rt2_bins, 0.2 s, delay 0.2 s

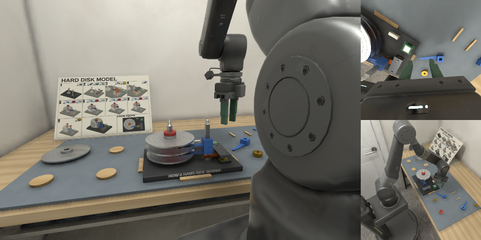R 472 -168 114, 0 1 -100, 45 -89 -1, 44. Base. Camera -23 175 261, 92 -32 -24, -34 -94 -3

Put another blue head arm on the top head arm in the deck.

0 130 109 113 128 127 127 154 128 128 128
